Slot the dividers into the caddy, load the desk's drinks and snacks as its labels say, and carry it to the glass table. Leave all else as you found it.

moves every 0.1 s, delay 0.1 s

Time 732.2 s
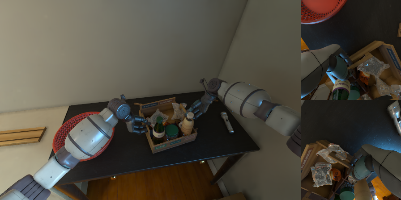C542 R558668400417548471545588515004t522550652i529574653m506575653e621589301 L497669377584547527545412514006t522451652i529425653m506425654e395641279 E508542

hold
hold
R503497501 L497497499
R503493501 L497493499
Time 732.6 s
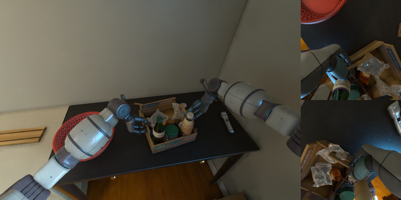C542 R558668400417548471545588515004t522550652i529574653m506576653e621589301 L497669377584547527545412514006t522451652i529425653m506425654e395641279 E508542

R503488501 L498488500
R504482501 L497483500
R503475501 L497475499t503473487i500521492m501512494
R503469500t504527488 L496471498e494491508
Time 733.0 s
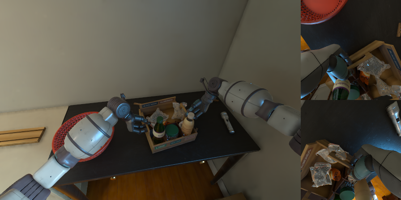C543 R558665399417548471545588515004t521551651i529575654m506577654e623587299 L497665377584548527545412514006t521450652i529424654m506423655e395640280 E508542

R504467499 L497468497
R504464500 L497466498
R504465501 L497466498
R504465500e507484500 L497466499
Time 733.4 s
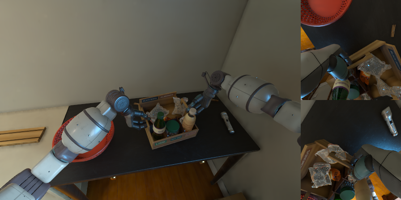C543 R558654399417548471545588516004t521551651i529575654m506577654e626582299 L497653377584548527545412514006t521449651i529424654m506422654e394637284 E508542

R503464498e509483499 L495466497500500499500
R500463494500501501500e511484495 L492464494500501499500
R495467485499503501500 L486468488500502499500
R490472474499505501500 L479473483501504499500t505474488m500515494
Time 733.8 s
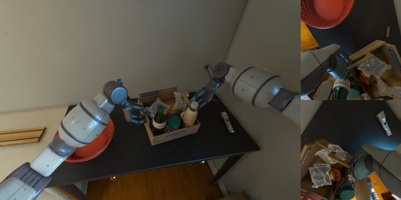C543 R557642397417548472545588516004t521552651i529575654m506577654e631577296 L496642376584548526546412514006t521449651i529424654m506422654e392634288 E508542

R485481464499506501500t505526488i500479492m500487495 L473482476500505499500
R482488458499506501500 L470488473500506499500
R480489457499507501500e524497475 L469490473500507499500
R480491458499507500500 L468492473500507499500
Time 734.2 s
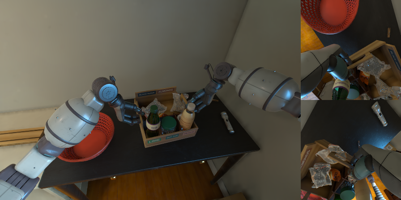C542 R549637384415548479546588512004t521552651i530575654m506577654e641577287 L487636367585548520547412511005t521449651i529424654m506422654e382631281 E508542

R480492458499507501500 L469493473500507499500
R480492458499507501500 L469493473500506499500
R480492457500507501500 L469492473500506499500
R479492457500506500500 L469492473500507499500
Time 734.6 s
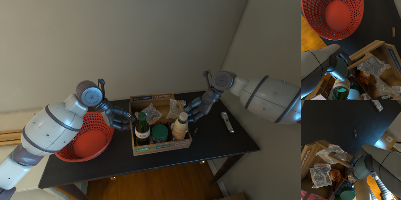C543 R539635367413548487547588507004t521552651i530575654m506577654e647577278 L476635356587548512548412507006t521449651i529424654m506422654e370626271 E508542

R484493466499505501500e510496486 L475493478500506499500
R494493482499503501500e506495493 L485494488
hold
Rt505528487i499480492m501488496
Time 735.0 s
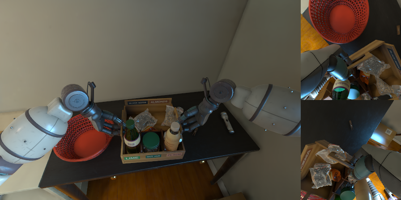C542 R533634356412548492547588505004t521552651i530575654m506577654e650576275 L469635349588548506548412504005t521449651i529424654m506423654e364623266 E508542

hold
hold
hold
hold
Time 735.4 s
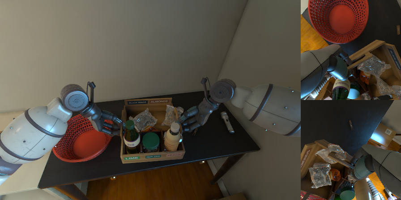C543 R533635356412547492547588504004t521552651i529575654m506578654e650576275 L469635349588548506548412504006t521449651i529424654m506422654e364623266 E508542

hold
Lt505475489
hold
hold
